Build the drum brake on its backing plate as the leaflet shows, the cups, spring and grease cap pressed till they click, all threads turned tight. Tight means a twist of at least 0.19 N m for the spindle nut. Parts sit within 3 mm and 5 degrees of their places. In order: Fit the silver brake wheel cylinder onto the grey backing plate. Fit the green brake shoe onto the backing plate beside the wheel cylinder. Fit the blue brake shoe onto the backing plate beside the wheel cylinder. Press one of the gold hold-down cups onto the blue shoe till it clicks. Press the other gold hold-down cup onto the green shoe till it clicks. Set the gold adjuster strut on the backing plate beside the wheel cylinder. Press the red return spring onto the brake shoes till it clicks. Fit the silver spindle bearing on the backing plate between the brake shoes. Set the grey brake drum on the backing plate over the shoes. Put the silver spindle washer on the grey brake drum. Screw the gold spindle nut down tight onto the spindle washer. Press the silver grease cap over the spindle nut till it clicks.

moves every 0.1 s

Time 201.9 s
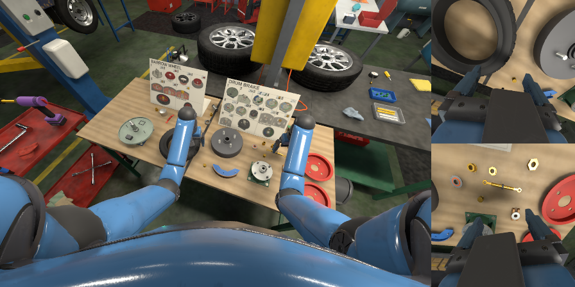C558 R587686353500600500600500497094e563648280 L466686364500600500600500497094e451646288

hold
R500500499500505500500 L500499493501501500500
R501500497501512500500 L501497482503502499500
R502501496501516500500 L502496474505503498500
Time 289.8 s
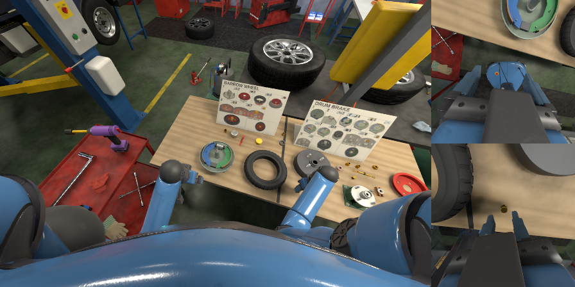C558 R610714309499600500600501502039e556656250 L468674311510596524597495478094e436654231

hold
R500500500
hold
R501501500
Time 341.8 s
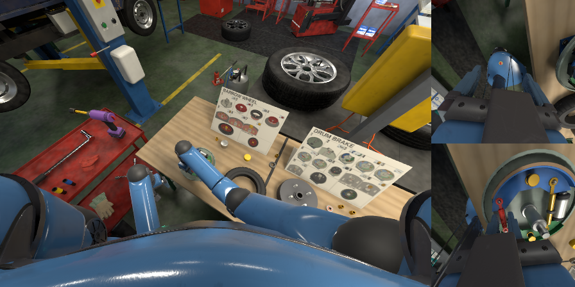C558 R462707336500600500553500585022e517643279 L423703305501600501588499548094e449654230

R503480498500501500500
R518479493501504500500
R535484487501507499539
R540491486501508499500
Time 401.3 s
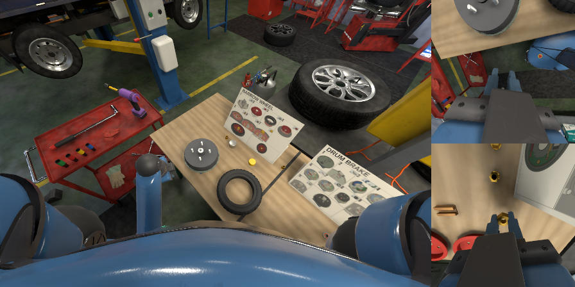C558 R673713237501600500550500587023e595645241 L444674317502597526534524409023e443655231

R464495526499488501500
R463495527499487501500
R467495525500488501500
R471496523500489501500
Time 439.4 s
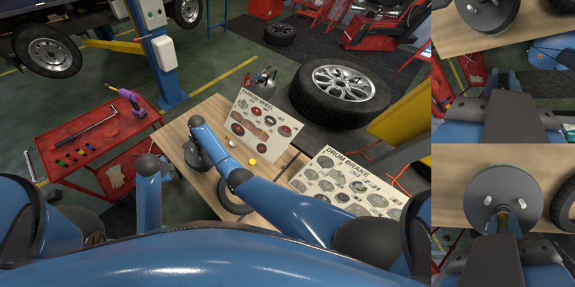C558 R475695360500600499580500440023e518635294 L444674317502597525534523409023e443655231

R498500498500554500500
R498500498500554500500
R498500498500554500500
R498500499500550500500
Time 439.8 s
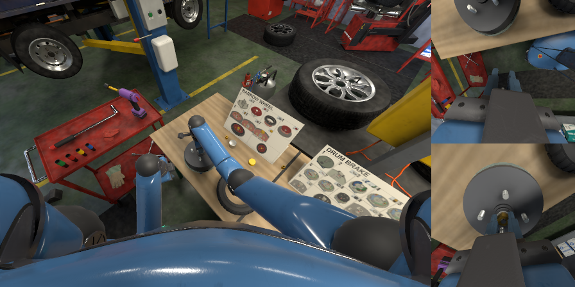C558 R475695360499600500512500401023e519635293 L444674317502597525534523409023e443655231

R498500499499532500500
hold
hold
R498500499500502500500
hold
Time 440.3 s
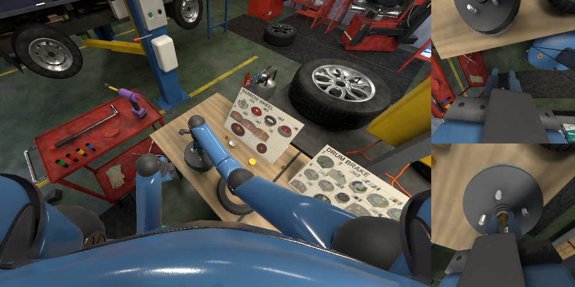C558 R475695360500600500495500400023e518635293 L444674317502597525534523409023e443655231

R498500499500505500500
R498500499500521500500
R498500499500535500500
R498500499500527500500
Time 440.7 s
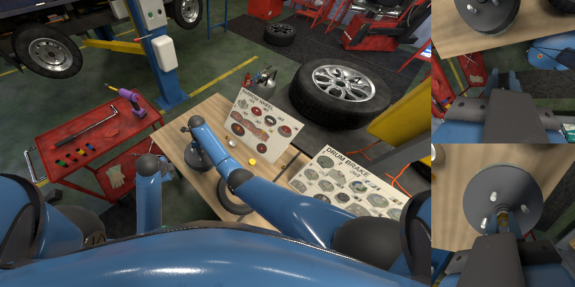C558 R475695360500600500469500405023e518635293 L444674317502597525534523409023e443655231

hold
hold
hold
R498500499500502501514
R498501499
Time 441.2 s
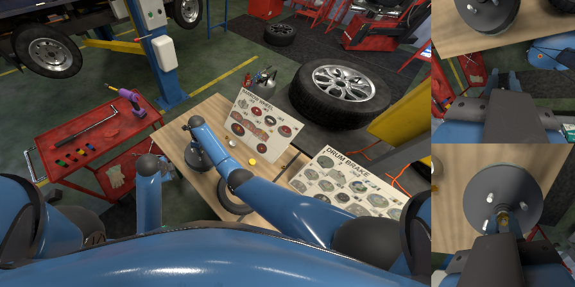C558 R475695360500600500461500408024e519635293 L444674317502597525534523409023e443655231

hold
hold
hold
R500500500
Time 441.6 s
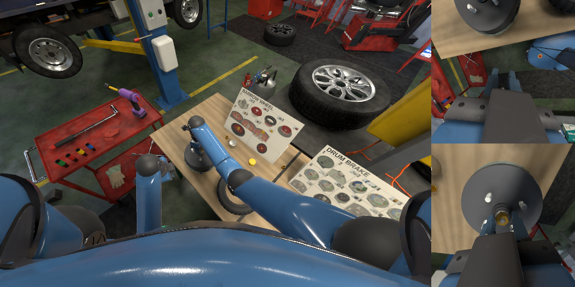C558 R474696360499600500460500409038e519635293 L444674317502597526534523409023e443655231

hold
hold
R501494500
R501484500
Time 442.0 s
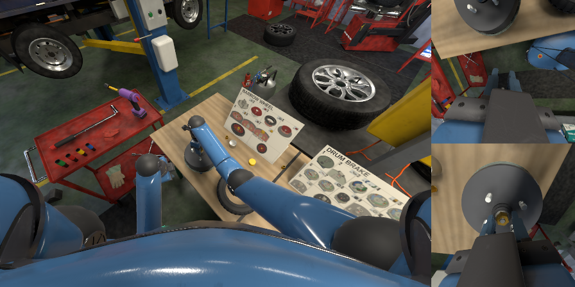C558 R475695360499600500459500409038e519635293 L444674317502597526534523409023e443655231

R504482502500495500500
R509488505501488500500
R513493507502484499500
R515496508502483499500
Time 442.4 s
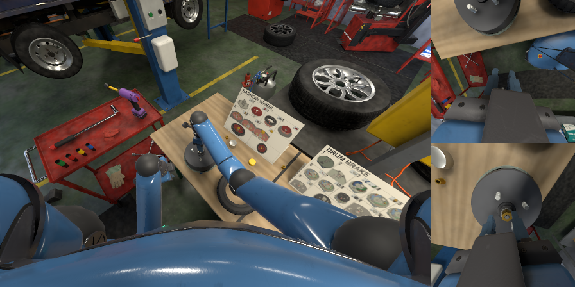C558 R478689362499600501474501404038e521636293 L444674317502597526534523409023e443655231

R515497509502482500531
R515498509502482500500
R514499508503483499500
R514500508503483499500
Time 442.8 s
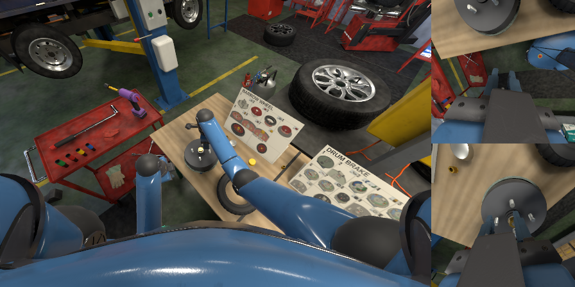C558 R485688366499600505500505400051e524637293 L444674317502597526534523409023e443655231

R514501508502482499500
R514501509502482499500
R515502509503483499500
R515503509503483499500
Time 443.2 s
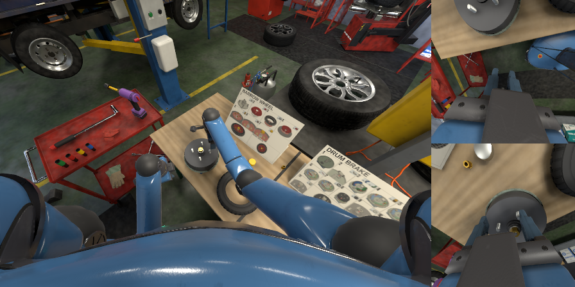C558 R491689370499600508528508404069e527638293 L444674317502597526534523409023e443655231

R514504509502482498500
R514505509502482498500
R514505509502483498500
R514505508502483498500
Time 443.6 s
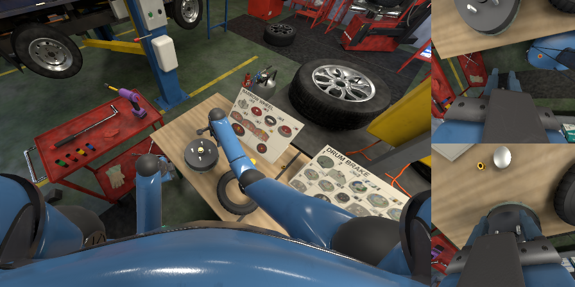C558 R497691374499599511553510416069e529638294 L444674317502597526534523409023e443655231

R514505508503483498500
R515506508503482498500
R515507508502482498500
R514508508502483498500
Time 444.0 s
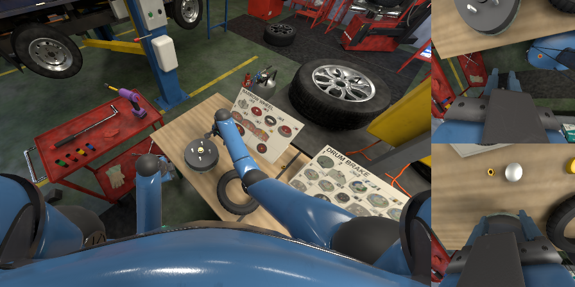C558 R504694378498599514574511433069e532639294 L444674317502597526534523409023e443655231

R514508509503483497500
R514508509503483497500
R515509508502483497500
R515510508502483497500
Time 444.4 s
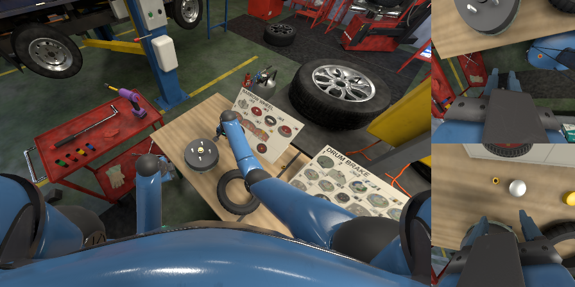C558 R510698382498598517589509455069e535639295 L444674317502597526534523409023e443655231

R515511509503483496500
R515512509503483496500
R515513508503483496500
R515514509503483496500
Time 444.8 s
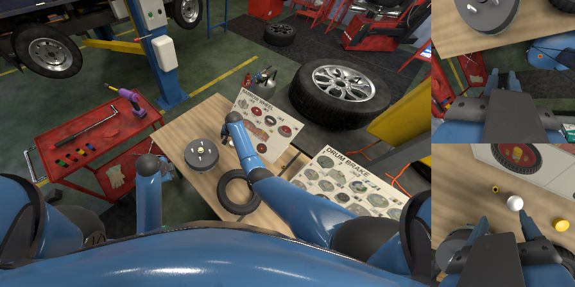C558 R517703386499598521598505481069e537639296 L444674317502597526534523409023e443655231

R515514508502483496500
R513512508502485497500
R510509505502490498500
R504504502501495499500
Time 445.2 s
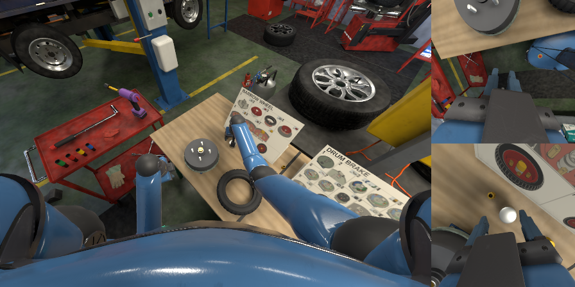C558 R522709389498597524600501503069e539638298 L444674317502597526534523409023e443655231

hold
hold
hold
R503510498501501499500
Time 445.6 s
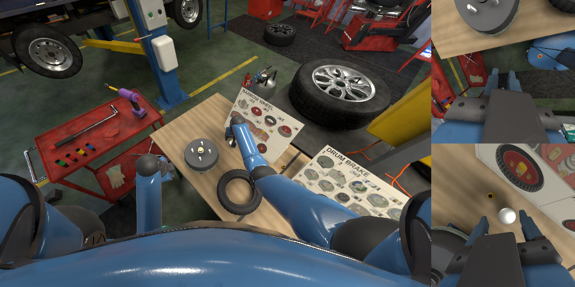C558 R522709389498597524600501504069e540638298 L444674317502597526534523409023e443655231

R506520496
R505524497
R502522499
R501518500
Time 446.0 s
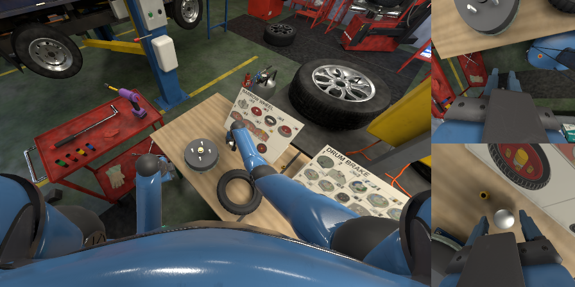C558 R524719388499597524600500503069e540637299 L444674317502597526534523409023e443655231

R500513500
hold
hold
hold
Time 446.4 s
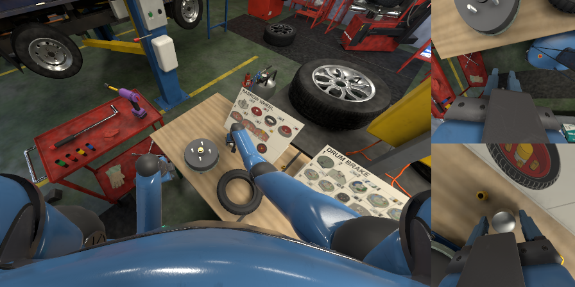C558 R524722388499597525600500503069e539636300 L444674317502597525534523409023e443655231

R500500499
R500500500500500500460
R500500500500500500460
R500500500500500500460
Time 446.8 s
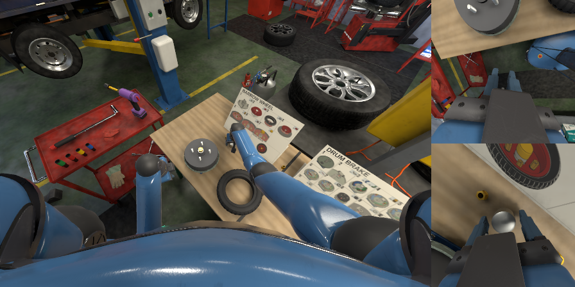C558 R524722388499597525600500503069e539636301 L444674317502597526534523409023e443655231

hold
hold
R500499500500500500460
R500499500500500500490
R500499500500500500490
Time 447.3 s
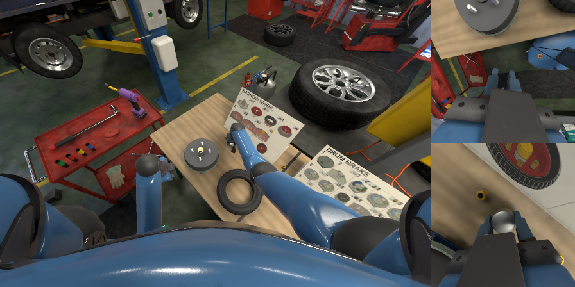C558 R524722388499597524600500503048e539636301 L444674317502597526534523409023e443655231

R500500500500500500490
hold
R500499500
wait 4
R500489500
R499477500
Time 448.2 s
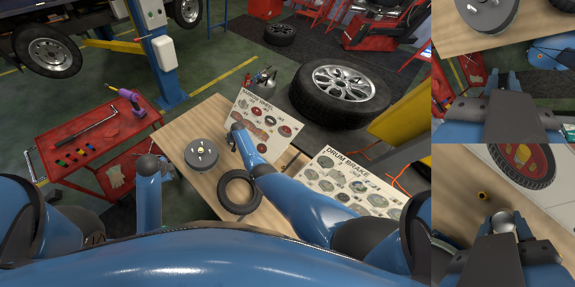C558 R524719388499597525600500503048e540637299 L444674317502597525534523409023e443655231

R496467498500499500500
R491460495500497500500
R480461489499492500500
R470465485498488500500
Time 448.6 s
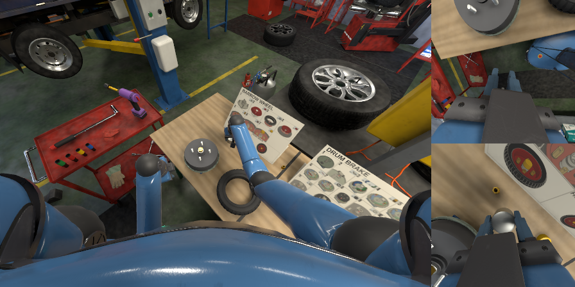C558 R518703385497597524599500512048e539641294 L444674317502597525534523409023e443655231

R470472485498488500500
R473477487499489500500
R470477485499488500500
R466474483499486500500
